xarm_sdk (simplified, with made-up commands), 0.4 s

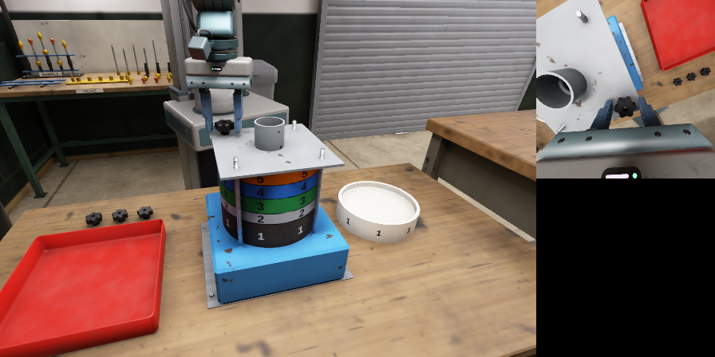R 449 -161 273, 0 -1 -100, -61 -79 0, 45. Base. Camera 943 -386 461, -72 48 -50, 55 83 1
arm.set_servo_cartesian([449.3, -160.8, 273.0, 179.7, -0.2, -37.8])
arm.set_gripper_position(349)
base.move(0.0, 0.0, 0.0)

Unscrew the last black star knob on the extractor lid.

arm.set_servo_cartesian([448.7, -160.2, 273.2, 179.8, -0.3, -91.9])
